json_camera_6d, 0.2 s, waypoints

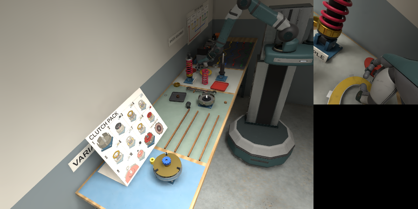R 382 -285 1641, 3 84 55, -82 -29 48, 6, tips 18 31 107, 22 59 108, 7 45 63. Base. Camera 809, -13 -80 -59
{"arm": {"position": [0.382, -0.285, 1.641], "rotation": [-0.566, 0.464, -0.681, -0.824, -0.293, 0.485], "gripper": 0.006, "thumb": [0.018, 0.031, 0.107], "index": [0.022, 0.059, 0.108], "middle": [0.007, 0.045, 0.063]}, "base": [0.000, 0.000, 0.000]}

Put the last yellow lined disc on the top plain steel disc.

{"arm": {"position": [0.374, -0.313, 1.606], "rotation": [-0.547, 0.470, -0.693, -0.837, -0.279, 0.471], "gripper": 0.000, "thumb": [0.018, 0.041, 0.101], "index": [0.021, 0.047, 0.101], "middle": [0.007, 0.045, 0.063]}, "base": [0.000, 0.000, 0.000]}
